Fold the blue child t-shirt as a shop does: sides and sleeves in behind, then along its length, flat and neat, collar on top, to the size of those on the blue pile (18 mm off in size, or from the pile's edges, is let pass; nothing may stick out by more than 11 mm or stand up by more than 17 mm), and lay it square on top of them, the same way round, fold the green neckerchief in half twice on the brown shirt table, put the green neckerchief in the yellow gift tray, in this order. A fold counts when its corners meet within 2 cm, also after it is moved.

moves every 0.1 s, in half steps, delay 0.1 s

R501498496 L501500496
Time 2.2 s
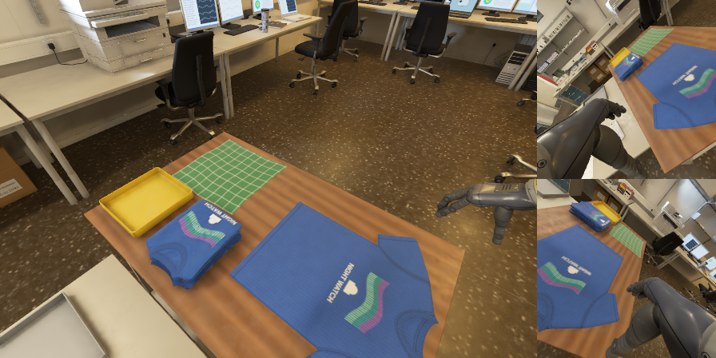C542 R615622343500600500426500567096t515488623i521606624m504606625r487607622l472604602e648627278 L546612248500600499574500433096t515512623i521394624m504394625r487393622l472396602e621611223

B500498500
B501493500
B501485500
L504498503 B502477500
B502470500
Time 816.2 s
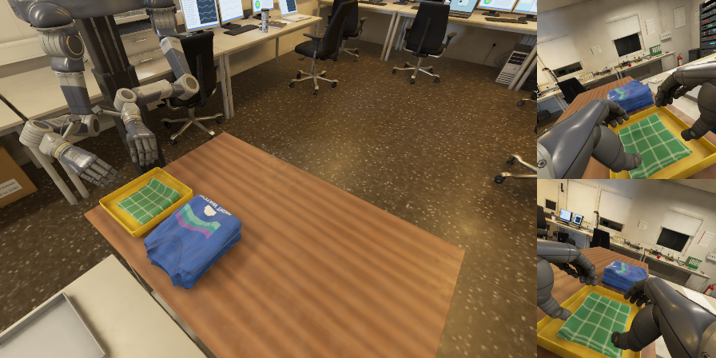C542 R371646410549586510573465441065t515507624i521587625m504587625r487588622l472591609e310645485 L387645430501586450427535559065t515493624i521413625m504413625r487412622l473412609e406626539

R491488509500500502500t500496500i500504500m500503500r500504500l500503499e490498496 L503488521t500504500i500496500m500496500r500496500l499494498
R490488511502500502500m500503500 L504488525i500496500m500496500
R488486512t500494500i500505500m500505500r501505500l499506498 L504486529502500500500t500505500i500495500m500495500r500495500l500495498
R488486514500500502500t500497500i500503500r501503500 L505486531
R488486514499500504500t500495500i500506500m500506500r500505500l500505498 L505488531502500498500t500505500i500495500m500495500r500495500l500496498
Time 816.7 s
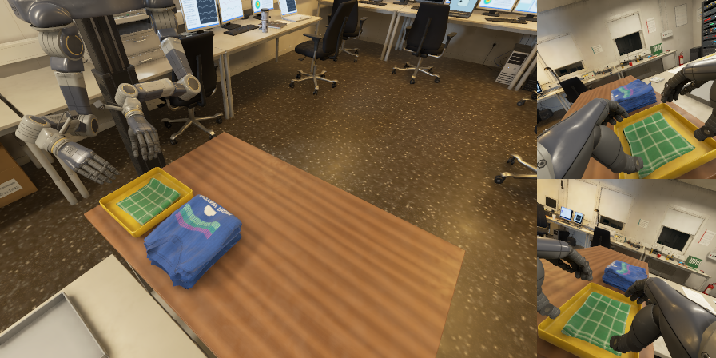C542 R368643412548587511574467441077t515501624i521593625m504593625r487594622l472594607e309644486 L388642436501587451426533559077t515499624i521407625m504407625r487406622l472405607e407629543

R486486512i500504500m500504500 L505488531502500498500
R486488512500502502500t500495500i500505500m500505500r500505500l500504498 L507488533t500504500i500496500m500496500r500496500l500496498
R486490512499502504500t500496500 L507490533502498500500t500504500i500497500m501496500r500496500
R486492514t500497500i500503500m500503500r500503500l500503499 L509492536502498498500i500497500l499495498
R486492514499500504500t500497500i500502500m500503500r500503500l500503498 L510494540502500498500t500503500i500497500m500497500r500497500l499496498
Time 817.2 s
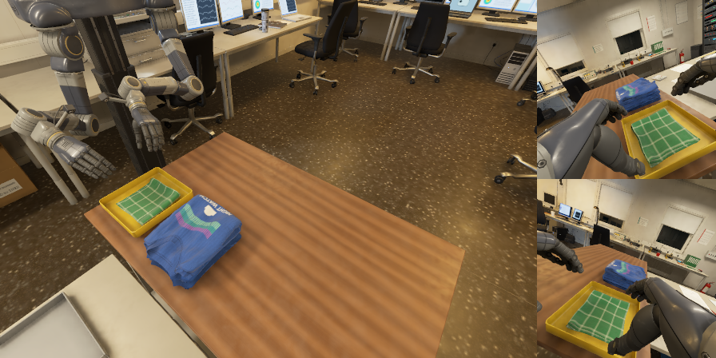C542 R365640415545589510574469441091t515494624i521600625m504599625r488600622l472598605e309645487 L389640444502588453426533559090t515506624i521401625m504401625r487400622l473402606e408632548

R483492516499500504500i500502500 L513494545504500499500e510512528
R479492515499500504500t500498500i500502500m500502500r500503499l500502499 L516494551504498499500t500502500i500498500m500497501r500497500l500498499e509512532
R477494517499502504500l501500500 L520492556502498498500m500498500
R477494519497502506500t500499500i500501500m500502500r500502500l500501500 L521494560505498497500t501502500i500499500m500498500r500498500l500499499
R477492519497500506500l500501499 L521494562
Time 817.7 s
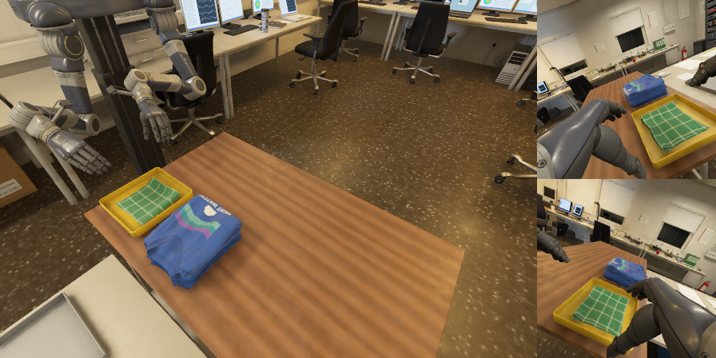C542 R359639419542591509575471440096t515491624i521603625m504602625r487604621l472601604e309645490 L394638457503589455426532559096t515509624i521397625m504397625r487396622l472398603e409636558

R477492517499500506500t500498500i500501500m500502500r500502500l500502499 L523494562504498499500t500502499i500499499m500498500r501498500l500498499
R477494517499502506500r500501500 L523496560504498499500
R477496517t500498500i500502500m500502500r500501500 L521496558505500497500i500497499
R479496517499500504500l500501500 L520496556t500501500m500499500e485516546
R481494515499500506500r500501500 L518496551502498498500t500501500m500499500r500499500l500499499e481514544
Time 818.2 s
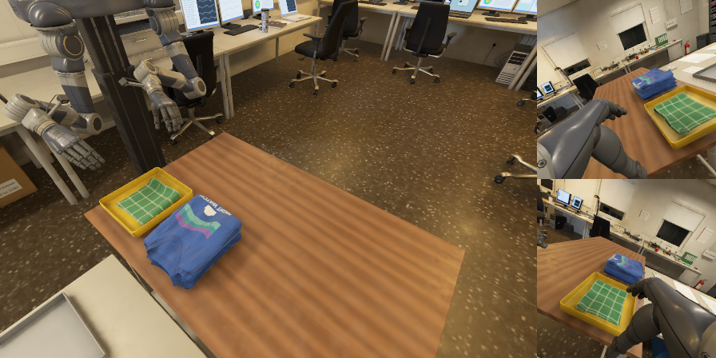C542 R353637422538592507575474440096t515489623i521605625m504605625r487606622l472604603e309646492 L400637474506591459426531559096t515511623i521397625m504395625r488394622l472396603e405642572

R482494511 L517496543502498498500
R486496510498500502500 L512496536502498498500
R491498509498500502500 L508498526502500498500
R493498505 L505500517502500498500
hold
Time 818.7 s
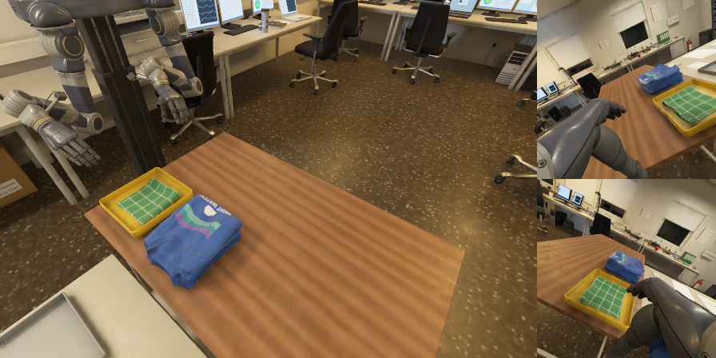C542 R349637425535594505576475440096t515488623i521604625m504606625r487607622l472603603e309646493 L403636483507592461426531559096t515512623i521395624m504394625r488393622l473399604e398645580

L501500504
hold
hold
hold
hold
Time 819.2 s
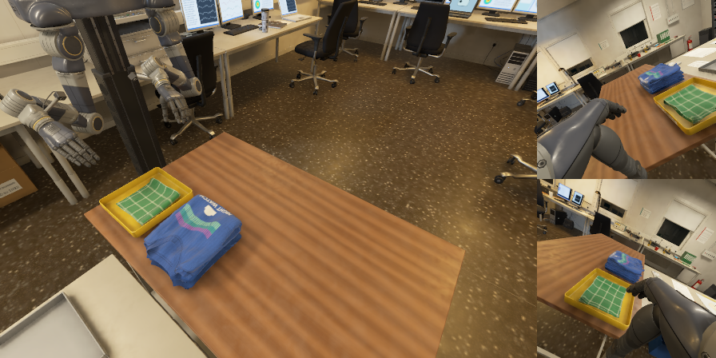C542 R349637425535594506576475440096t515488623i521604625m504606625r487607622l472603603e309646493 L404637484507592461426531559096t515512623i521395624m504394625r488393622l473399604e398645580

hold
hold
hold
hold
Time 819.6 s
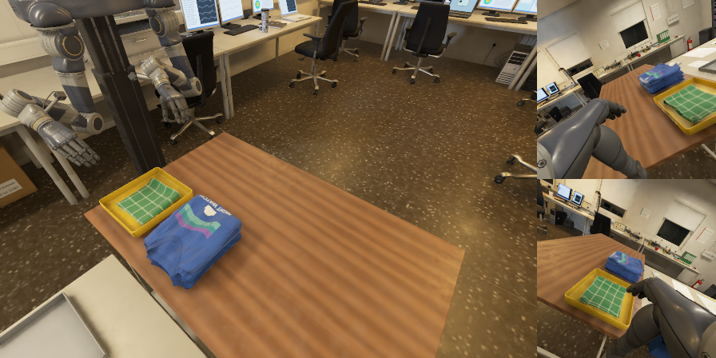C542 R349637425535594506576475440096t515488623i521604625m504606625r487607622l472603603e309646492 L404637484507592461426531559096t515512623i521395624m504394625r488393622l473399604e398645580

R499498504
done
